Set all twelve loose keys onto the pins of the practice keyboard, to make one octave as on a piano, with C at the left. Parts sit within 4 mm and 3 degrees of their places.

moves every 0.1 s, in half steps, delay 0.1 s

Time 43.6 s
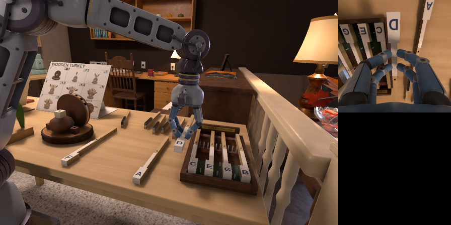C518 R514561381500600500403500526008t518488647i518511647m482511647r482487647e421483357

R570522494
R542526495
R520518497
hold
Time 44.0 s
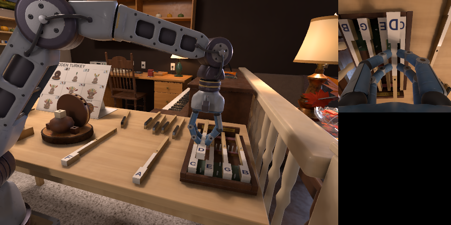C518 R527566379500600500403500525008t518488647i518511647m482511647r482487647e434491359

hold
Rm500483493r500517492
R500502500
R500510500502498499500
R499520498503496501500
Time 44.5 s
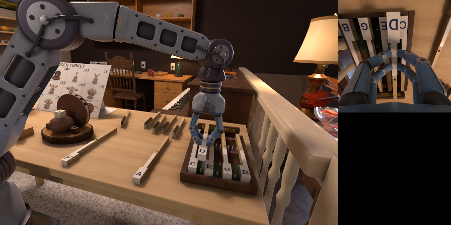C518 R527566379500600500403500525008t518488647i518511647m482511647r482488646e435491359

R499522498
R500518500
R498514501
R500514500497500499500
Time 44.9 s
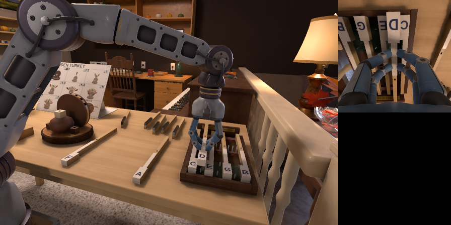C518 R527570379500600501403500524008t518488647i518511647m482511647r482488646e435491359

R501514502496500500500
R501516502494500501500
R501514502
R500510500497500502500
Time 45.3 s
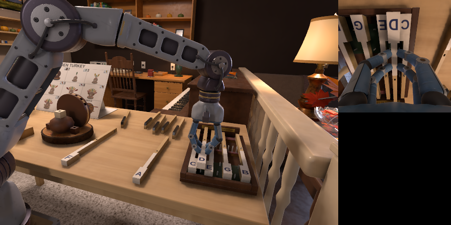C518 R527573379499600498403500524008t518488647i518511647m482511647r482488646e436492360

hold
hold
R500502500
hold
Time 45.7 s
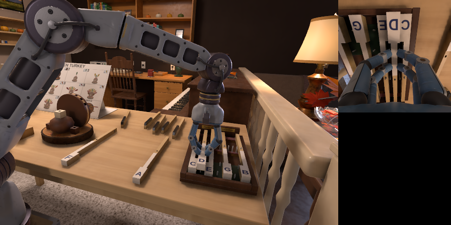C518 R527574379498600496403499524008t518488647i518512647m482511647r482488646e437493360

Rt500510496i500486494m500487494r500513494
Rt500503499i500495499m500495499r500505499
R500504500t500499500i500501500m500501500r500499500
hold
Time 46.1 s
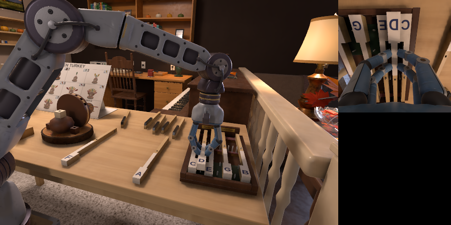C518 R527574379498600496403499524009t518488647i518513648m482513648r482487647e437493360

Rt500499500i500500499m500500499r500499500
Rt500499500m500500499r500499500
Rt500497500i500502500m500502500r500497500
Rt500496500i500504500m500504500r500495500
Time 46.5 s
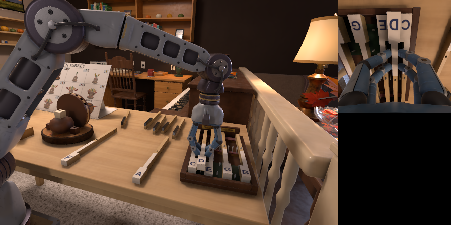C518 R527575379498600496403499524012t518486647i518514647m482514647r482486647e437493360

Rt500497500m500503500r500497500
Rt500499500m500503500r500499500
Rr500501500
hold
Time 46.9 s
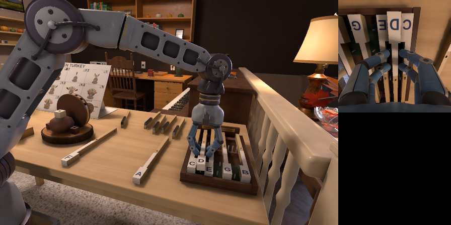C518 R527575379498600496403499524019t518482647i518518647m482516647r482482647e437493360

Rm500502500
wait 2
Rt500505499i500495499m500497500r500503500
Rt500506499i500493499m500496500r500505500
Rt500506499m500495500r500505500
Rt500502500i500498500m500495500r500505500
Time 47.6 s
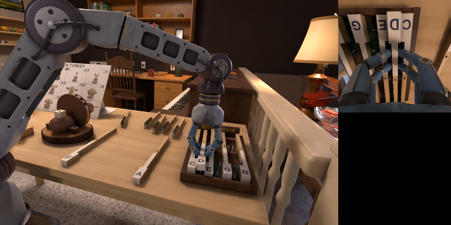C518 R527575379498600496403499524012t518486646i518514647m482515646r482485647e437493360

Ri500497499m500499499r500502499
Rt500505498i500491497m500493497r500508497
Rt500510496i500485494m500487494r500514494
Rt500512495i500482492m500484493r500517492
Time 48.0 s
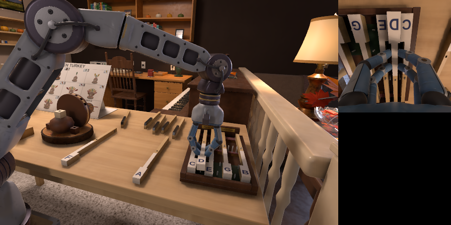C518 R527575379498600496403499524010t518487647i518513647m482513646r482487647e437493360

hold
hold
R498500501
Rr500515493
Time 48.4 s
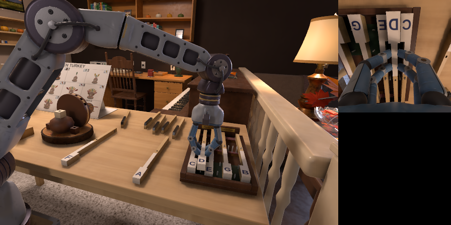C518 R527575379498600496403499524008t518488646i518512646m482512646r482488646e437493360

hold
R498498501
hold
hold
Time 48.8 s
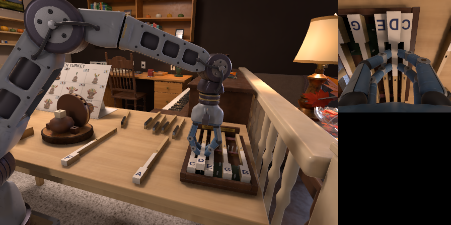C518 R526575379498600496403499524008t518488646i518512646m482512646r482488646e437493360

hold
R500500500t500505498i500491497m500493498r500508497
Rt499500500i500499500m500499500r500501500
Rt500499500i500501500m500501500r500499500
hold
Rt500500499i500501499m500501499r500500499
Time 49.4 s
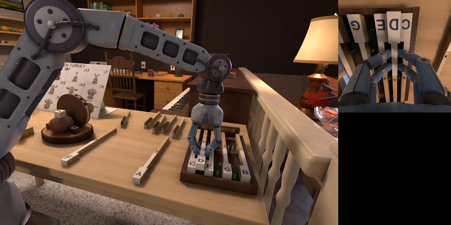C518 R526575379498600496403499524011t518487647i518513647m482513646r482486647e437493360

Rt500499500r500499500
Rt500497500i500503500m500503500r500498500
Ri500502500m500502500
Ri500502500
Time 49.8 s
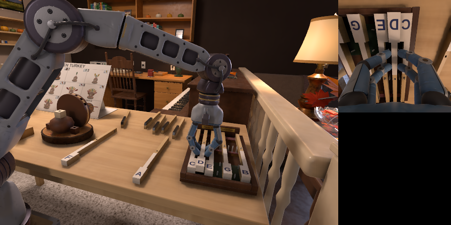C518 R526575379498600496403499524014t518485647i518515646m482514646r482485647e437493360

hold
Rm500501501
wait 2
R496478500t500497500i500503500m500504500r500496500
R488456503t500493500i500507500m500509500r500493500
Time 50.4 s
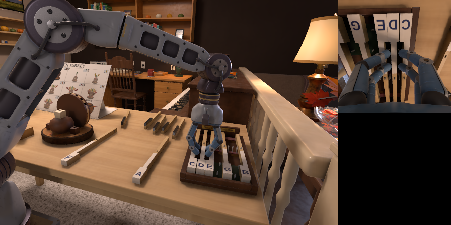C518 R526575379498600496403499524018t518483647i518517646m482516646r482484647e437493360

R458448508r500493500
R423462513m500504500
R401476515502502499500
R394492515
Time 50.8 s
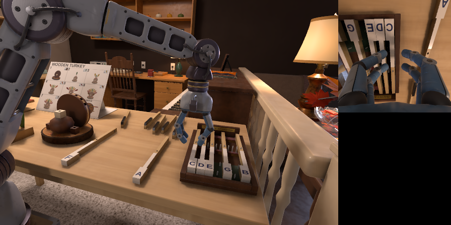C518 R515566381499600497403500524031t518477647i518523646m482524646r482477647e428487360

R389498515500504500500
R390500517
R390500517501504502500
R390500517
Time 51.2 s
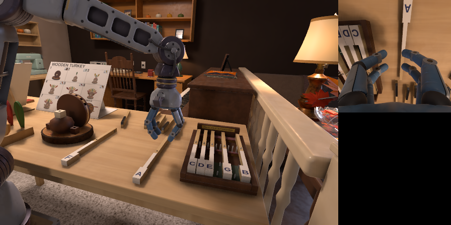C518 R493565384500600497403500526031t518476647i518524646m482524646r482476647e409479357

R389500515503502501500
R392500516502502499500
R392500516501504502500
R390500517501504502500
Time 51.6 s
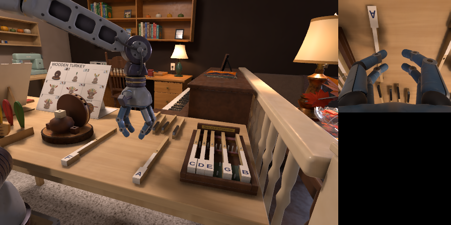C518 R470565388500600498404501528031t518476647i518524646m482524646r482476647e390474352

R390500517
R392500516503502501500
R392502516501504502500
R392506516501504502500
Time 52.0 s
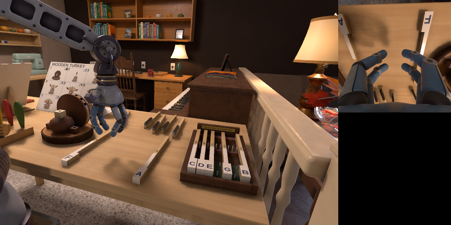C518 R448565391500600499405501530031t518476647i518524646m482524646r482476647e373474344

R401522515
R414538513501502502500
R444546509
R473542505
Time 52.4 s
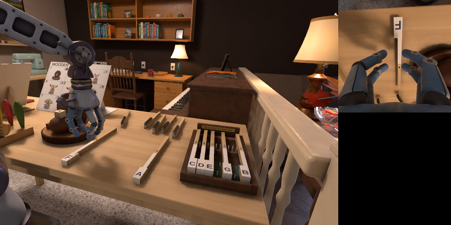C518 R428571394500600499405501532031t518476647i518524646m482524646r482476647e364476333

R491526501
hold
R500500500
hold
R500502500t500502500i500499500m500499500r500502500
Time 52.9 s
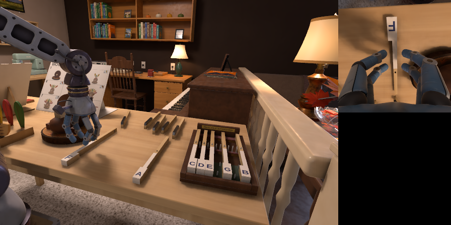C518 R426575394500600500405500532031t518476647i518524646m482524646r482476647e364476333

R500514500t500505500i500495500m500495500r500506500
R499526503t500505500
R499532503t500505500i500495500m500495500r500506500
R501530502t500505500i500495500m500495500r500506500
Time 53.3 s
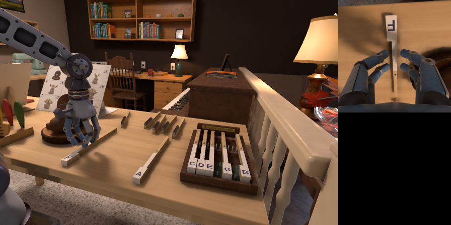C518 R426579395500600500405500532022t518481647i518520646m482520646r482481647e365475334

R500524500t500505500i500495500m500495500r500506500
R500514500t500505500i500495500m500495500r500506500
R500506500t500505500i500495500m500495500r500506500
Rt500505500i500495500m500495500r500506500
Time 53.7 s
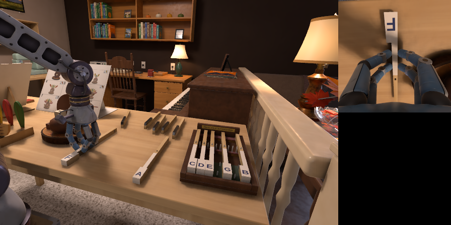C518 R426583395500600500405500532011t518487647i518514647m482514647r482487647e367475336

Rt500502499i500497499m500497499r500504498
Rt500506497i500490496m500491496r500510495
Rt500510495i500484493m500485493r500516492
Rt500511494i500483492m500484492r500518491
Rt500511495m500484493r500517492
Ri500484493
R500496500
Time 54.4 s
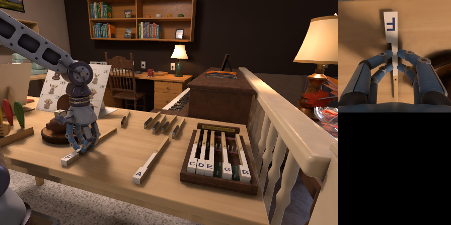C518 R426583395500600500405500532007t518489646i518512646m482512646r482489647e367475336

R500480500
R502458499
R509428499
R521410496
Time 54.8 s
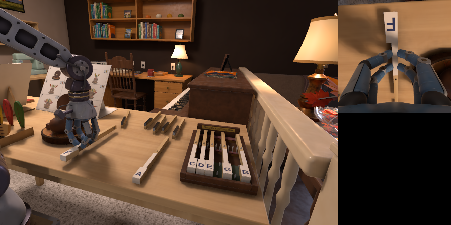C518 R426577394500600500405500532007t518489646i518512646m482513646r482489647e366475334

R550416493
R580436488500498500500
R604466485
R613486481502498499500
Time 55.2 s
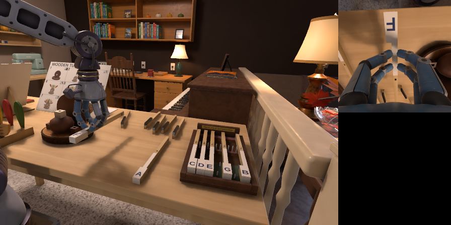C518 R438562393500600500405500531007t518489646i518512646m482513646r482489647e364475336

R616500482
R616500482499496498500
R616502482
R618500481499496498500
